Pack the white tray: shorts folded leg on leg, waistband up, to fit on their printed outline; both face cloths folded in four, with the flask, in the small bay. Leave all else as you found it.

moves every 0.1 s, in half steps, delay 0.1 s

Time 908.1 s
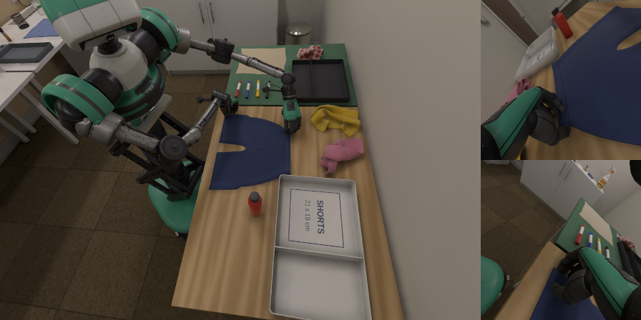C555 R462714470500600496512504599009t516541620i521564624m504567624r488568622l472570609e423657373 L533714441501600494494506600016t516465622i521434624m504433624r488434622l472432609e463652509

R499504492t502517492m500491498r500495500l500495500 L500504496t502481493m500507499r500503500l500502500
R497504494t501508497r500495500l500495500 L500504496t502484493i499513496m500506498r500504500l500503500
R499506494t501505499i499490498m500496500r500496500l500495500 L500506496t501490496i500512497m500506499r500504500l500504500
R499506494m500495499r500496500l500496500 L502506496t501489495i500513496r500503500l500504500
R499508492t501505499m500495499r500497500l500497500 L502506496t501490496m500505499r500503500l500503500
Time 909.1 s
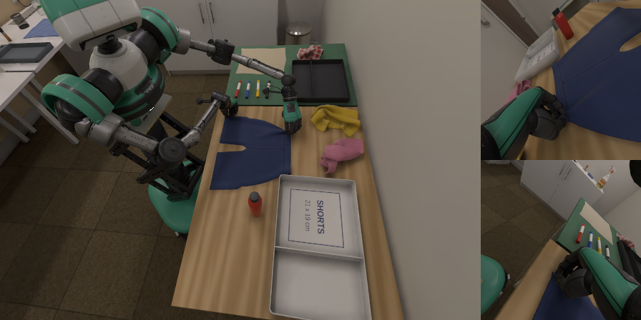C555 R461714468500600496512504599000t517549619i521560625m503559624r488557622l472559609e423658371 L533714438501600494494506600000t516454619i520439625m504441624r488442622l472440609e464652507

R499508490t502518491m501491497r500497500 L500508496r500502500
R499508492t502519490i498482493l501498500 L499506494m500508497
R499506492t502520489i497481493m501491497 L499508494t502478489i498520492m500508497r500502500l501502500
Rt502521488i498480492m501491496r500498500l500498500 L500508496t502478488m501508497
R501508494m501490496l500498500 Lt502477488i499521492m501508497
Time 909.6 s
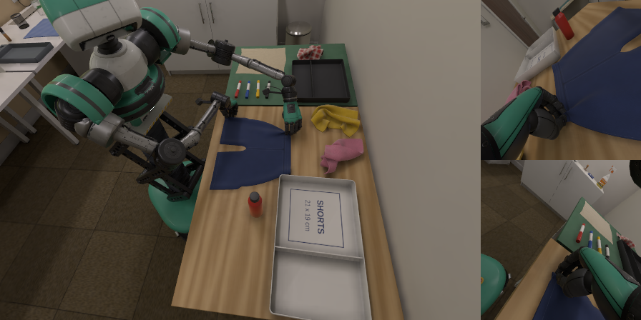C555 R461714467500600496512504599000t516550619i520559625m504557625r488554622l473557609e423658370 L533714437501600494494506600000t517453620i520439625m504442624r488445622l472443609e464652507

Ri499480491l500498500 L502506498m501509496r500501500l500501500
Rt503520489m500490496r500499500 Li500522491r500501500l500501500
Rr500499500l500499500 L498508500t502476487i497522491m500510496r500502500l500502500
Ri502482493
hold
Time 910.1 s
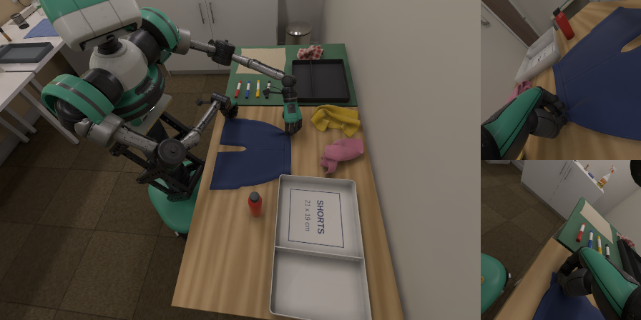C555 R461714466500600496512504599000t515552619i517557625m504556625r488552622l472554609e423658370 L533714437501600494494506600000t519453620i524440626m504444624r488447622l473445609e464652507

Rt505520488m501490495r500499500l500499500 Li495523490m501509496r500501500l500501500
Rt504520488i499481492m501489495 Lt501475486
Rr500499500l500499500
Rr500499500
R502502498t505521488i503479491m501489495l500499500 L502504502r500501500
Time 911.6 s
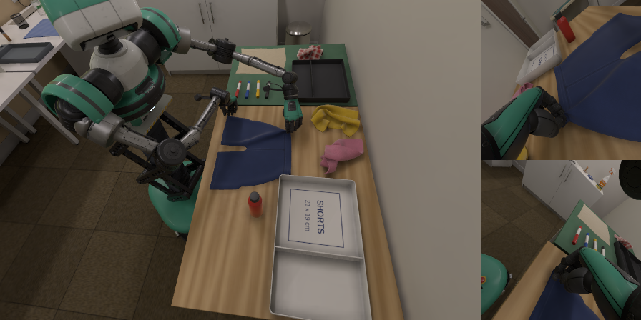C555 R461707465499600495511505599000t516561615i524546622m504548623r488549622l472551609e424655368 L533710437500600495494505600000t516452621i516439626m504446624r488449622l473447609e465651507

R502500496502500500500t501499501i497498498m501500500r500503500l500504500 Lr500501500
R503500492504500500500t499486506i499503500m500504501r500504500l500505500
R505500489t499471510i500514502m499512503r500508499l500509500
R505500489504500500500t498475510i501510502m499508502r500505500l500505500
R503500492t498470509i501514502m499513502r500508500l500507500
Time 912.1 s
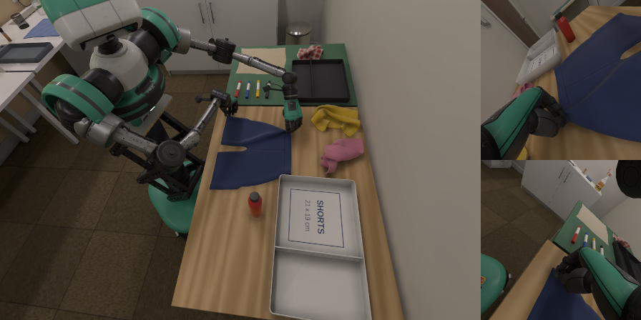C555 R462707464500600498511502599000t515560616i523551622m504551623r488557621l472560609e423656366 L533710437500600495494505600000t516452621i516439626m504446624r488450622l473447609e465651507

R503502492504502500500t498473509i501510503m499509503r500502500l501502500
R503504494t498470508i502515503m499514503r500507500l501506500
R503504494502500500500t497472509i502511504m500507503r500501500l500501500
R503502494t497467508i503516504m499511502r500506500l500506500
R503502494502500500500t499487502i500504501m501502500r500501500l500501500
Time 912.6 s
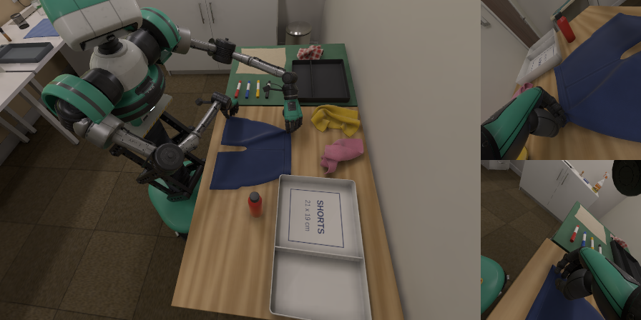C555 R463708462500600500511500599011t512536623i524562625m503562625r488563621l472565609e422657365 L533710437500600495494505600000t516452621i516439626m504446624r488450622l473447609e465651507

R502504496t501491500i499507501m501507500r500506500l500506500
R502504496502500500500t502498500i499502500m501502500r500502500l500502500
R502504498t502493500i498506500m500507500r500507500l500507500
R502504498t501490500i498510500m500510500r500510500l500511500
R500506500t501489500i498511500m500511500r500511500l500511500
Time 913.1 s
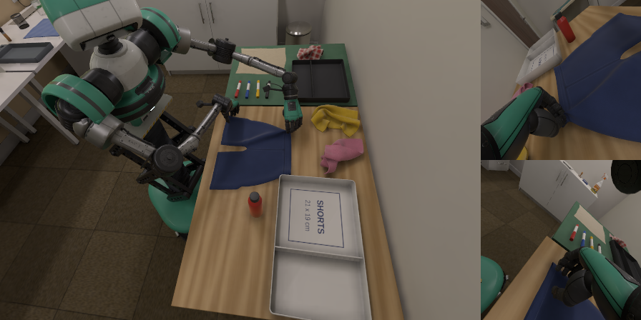C555 R464709461500600501511499599032t513523624i523570625m504570625r488570621l472572609e421657364 L533710437500600495494505600000t516452621i516439626m504446624r488450622l473447609e465651507

R498508500
R498510500l500503500
R498512500t501499500i499500500
R500512500r500501500
R500512500
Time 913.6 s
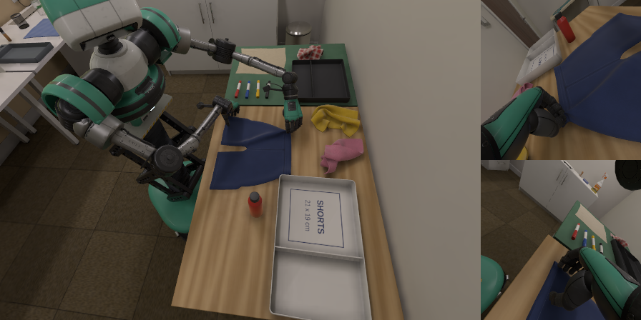C555 R463712461500600501511499599050t514514624i521580625m504579625r488579621l472582610e421658364 L533710437500600495494505600000t516452621i516439626m504446624r488450622l473447609e465651507

R500508500
hold
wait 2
R500502498
R500504496
R500506496
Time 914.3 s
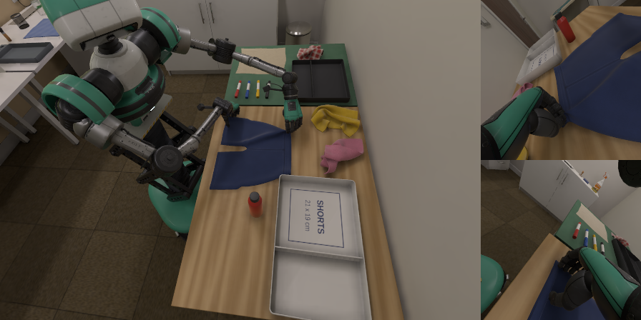C555 R463714461500600501511499599050t515514624i521579625m504579625r488580621l472582610e420659364 L533710437500600495494505600000t516452621i516439626m504446624r488450622l473447609e465651507

R500506498
R500508500
hold
hold
Rt500502500i500498500m500498500r500498500l500499500
R500506496t501507500i500497500r500494500l500494500
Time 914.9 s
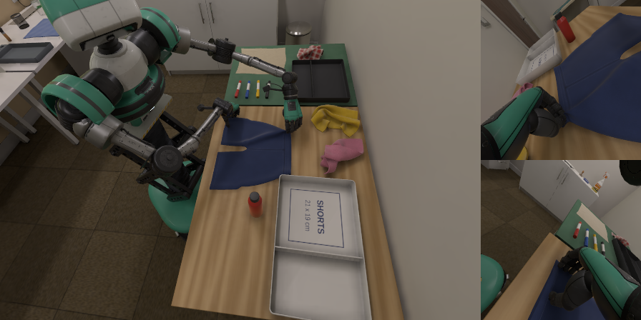C555 R464714461500600501511499599050t515514624i521579625m504579625r488580621l472582610e420659364 L533710437500600495494505600000t516452621i516439626m504446624r488450622l473447609e465651507

Rt501513499i500493500m500497500
R500506496t501519497i500491499m500495499r500495500l500495500
R498506496t501517497i500491499m500495499r500496500l500496500
Rt501513497i500492498m500494499r500495500l500495500
R498504496t501507499i500493499m500494500r500495500l500494500
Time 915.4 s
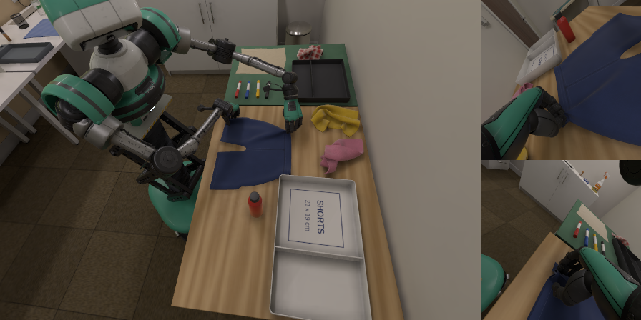C555 R463714460500600502511498599022t516534621i521569624m504572624r488571621l472573610e420659364 L533710437500600495494505600000t516452621i516439626m504446624r488450622l473447609e465651507

R500504496m500495500r500495500l500495500
R500506496t500503500i500496500m500496500r500496500l500496500
R500506496i500497500m500496500r500496500l501496500
R497506494t500503500i500497500r500496500
Rt500504499i500496499m500497500r500496500l500497500
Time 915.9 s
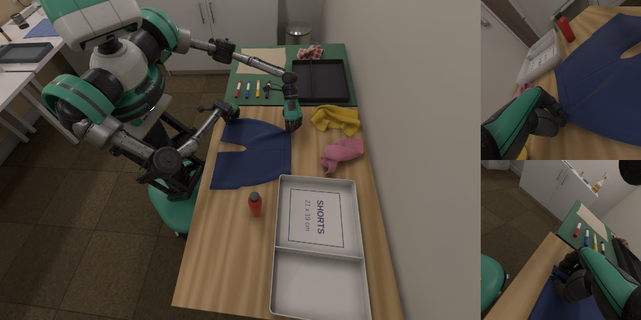C555 R463714459500600502511498599011t516538621i521563624m504565624r488565622l473566610e419659363 L533710437500600495494505600000t516452621i516439626m504446624r488450622l473447609e465651507

R499506494t500504499i500496500m500497500l500497500
R499508494t500505499i500496500m500497500r500497500
Ri500496500l500498500
R499508494t501506499i500495499m500497500r500497500l500498500
R499508492l500497500
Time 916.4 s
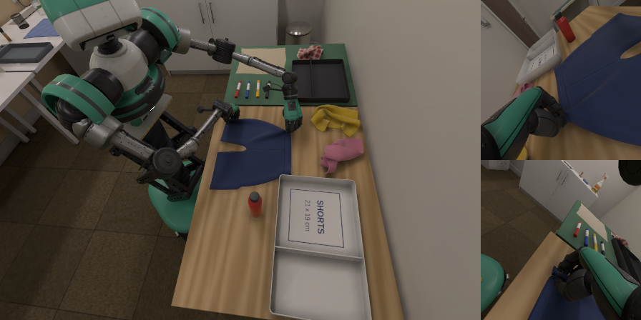C555 R463714459500600502511498599005t516541621i521560624m504562624r488560622l472563610e419659363 L533710437500600495494505600000t516452621i516439626m504446624r488450622l473447609e465651507

Rt501506498i500495499m500497500r500497500
R497508492t501506498i500494499m500497500l500498500
Rt501507498r500498500l500498500
R499508492i499494498m500497499
Rt501508497i499493498r500498500l500498500
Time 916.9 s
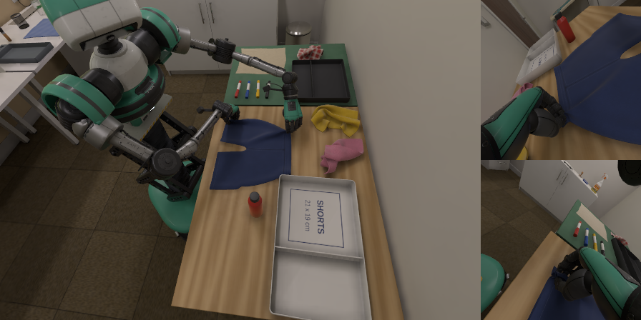C555 R463714458500600502512498599003t515541622i521559624m504560624r488558622l472559610e419659362 L533710437500600495494505600000t516452621i516439626m504446624r488450622l473447609e465651507

R499508494m501497499
R499508494
R499508492
Rr500499500
Rm500497499
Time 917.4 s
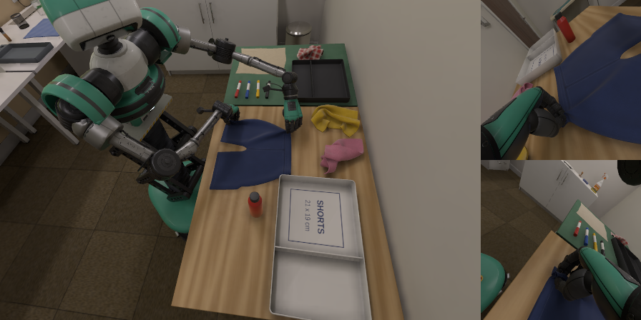C555 R463714457500600502512498599003t515541621i521559624m505559624r488556622l472558610e419659361 L533710437500600495494505600000t516452621i516439626m504446624r488450622l473447609e465651507

R498506496
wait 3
R498498498 L500498500
R498488496 L500494498
R498478498i500493498l500499500 L502492498
R498472498t502508497 L502490496500500498500
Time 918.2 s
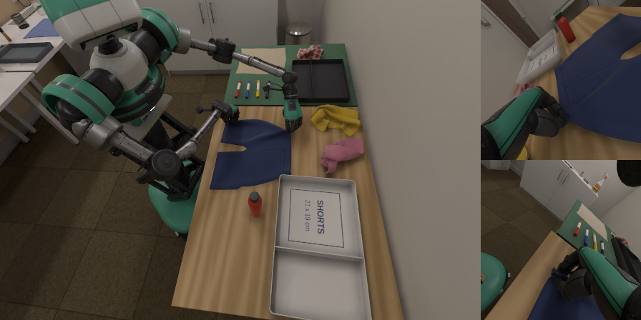C555 R463712457500600502512498599002t515541622i521558624m504558624r488556622l472558610e419658360 L533709436500600495494505600000t516452621i516439626m504446624r488450622l473447609e465651507

R498470498 L500490496
R500470496t502509497r500499500 L500488496
R497468494m500497499 L499486494
R497466490 L499484492
R494462487i500493498 L499480490
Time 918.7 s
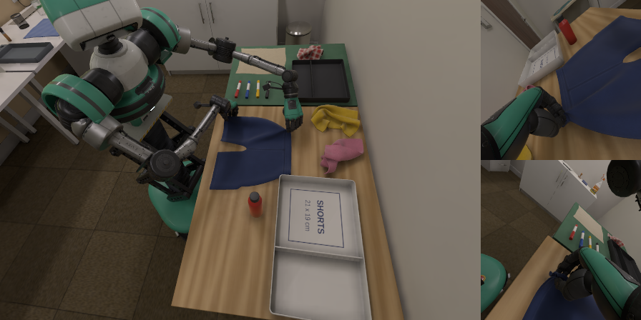C555 R462704455500600501511499599002t515541622i521558625m504558624r488555622l472557610e420656358 L533706435500600495494505600000t516452621i516439626m504446624r488450622l473447609e465650508

R496460482 L499478488502500500500
R495460478l500499500 L498476486
R493460477502500500500i499493498 L496476484
R495464472r500499500 L496476484
R495468472502500500500m500497499 L498478482502500500500
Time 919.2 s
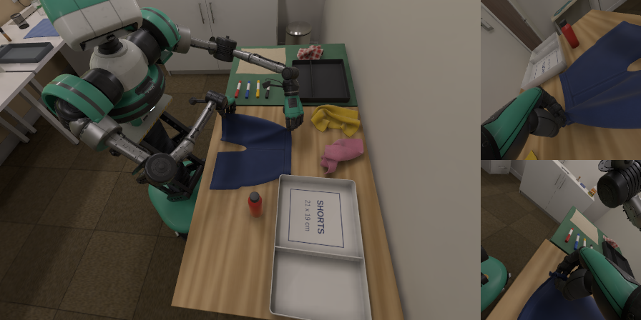C555 R461694450501600502512498599002t515541622i521558625m504558624r488555622l472556610e419653353 L532700432500600496494505600000t516452621i516439626m504446624r488450622l473447609e466649507

R494470470t502510496i499492497 L498482480
R494472468502500502500 L497484478502500502500
R494474464504500502500m500497499 L497484476504500502500
R493474461504500500500 L497484474
R493476457504500500500 L497484472504500500500
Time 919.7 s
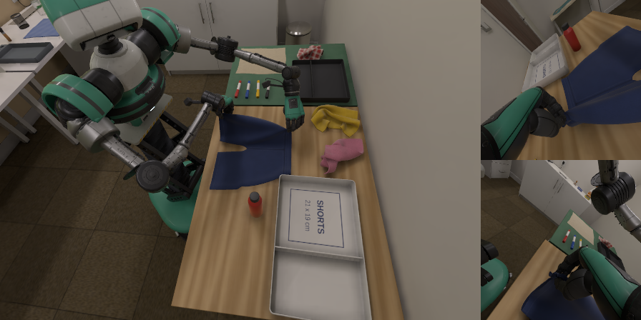C555 R460687442501600505512495599002t515541622i520558625m504558624r488554622l472556610e416651345 L532696426500600498494502600000t516452621i516439626m504446624r488450622l473447609e468647504

R493478455506500499500 L496486470
R490480453506500501500e471488457 L496488468504500500500
R492482449506500501500 L496488466504500500500
R492482447508500499500 L498488464504500500500
R492486447508500499500 L496490466504500500500
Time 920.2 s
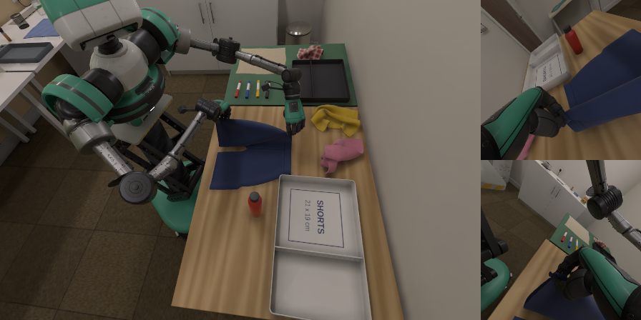C555 R457681428502599512512488599002t515541622i520558625m504558624r488554622l472556610e406648332 L531692417500600502494498600000t516452621i516439626m504446624r488450622l473447609e471645497

R494492466 L497494478
L499498492
hold
R500500502 L500498502500500500500
hold
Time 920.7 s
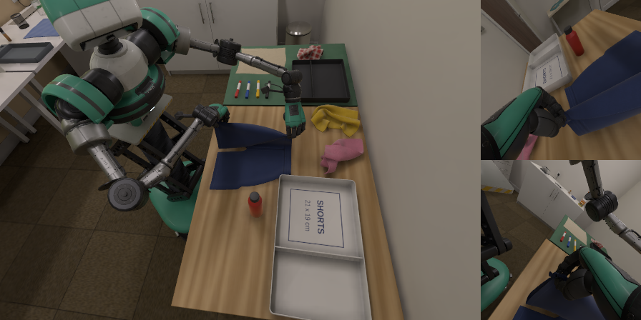C555 R457680424502599513512486598002t515541622i520558625m504558624r488554622l472556610e403648329 L530691414500600503494497600000t516452621i516439626m504446624r488450622l473447609e471645494

hold
hold
L500498500
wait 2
R498498482502500500500 L499500488502500500500
R496498464504500500500 L497500478506500501500
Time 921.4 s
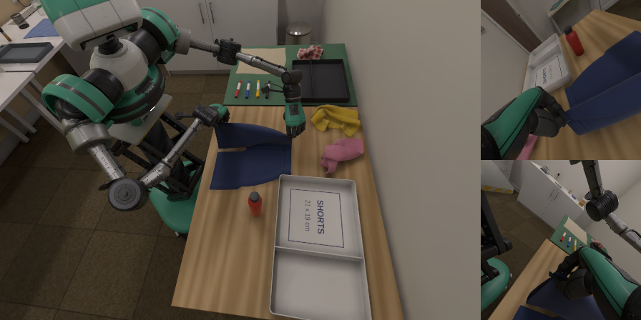C555 R457680423502599513512486598002t515541622i520558625m504558624r488554622l472556610e402648329 L530691414500600503494497600000t516452621i516439626m504446624r488450622l473447609e472645494

R497500454506498499500 L497502472506500501500
R497500454506498499500 L497504474506500499500
R497500458504500500500 L495504474506500499500
R495500460504500500500 L497504476506498499500
R495502460506500501500 L497508476506500499500l500501500
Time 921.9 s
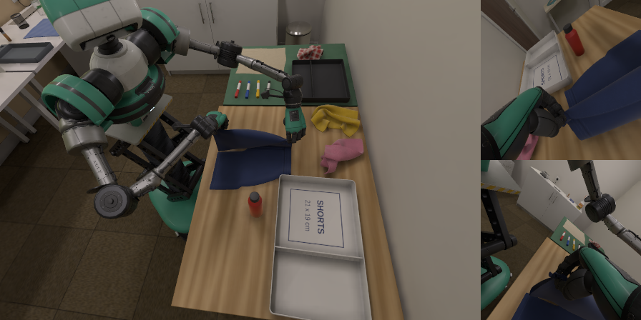C555 R456680413502598518511482598002t515541622i520558625m504558624r488554622l472556610e395647324 L530692408499600509494491599000t516452621i516439626m504446624r488450622l473447609e473644488

R497502460506500499500 L497508478506500501500
R497502460506500499500 L497508478506500501500
R497502462508500499500 L497508478504500500500
R496506462508500501500 L498512480504500500500
R497512462508500499500 L497514478506500499500
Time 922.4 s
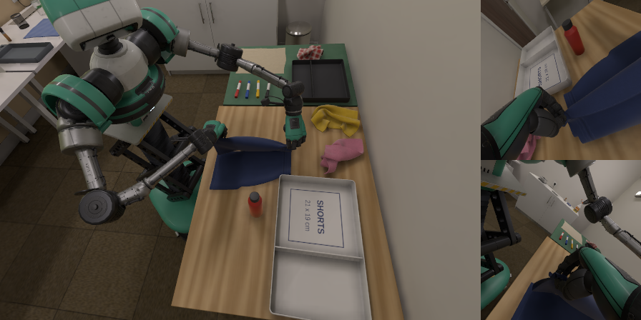C555 R455681402503597525511475596002t515541622i520558625m504558624r488554622l472556610e384646319 L529695402499599514494486599000t516452621i516439626m504446624r488450622l472448609e473643479

R497524462510500499500 L497516478506500499500
R497532462510500499500 L498518480504500500500
R496538464510500499500 L498522480504500500500
R496540466510500499500e478504499 L496522482504500500500
R496542470508500499500e484504500 L496522484504500500500
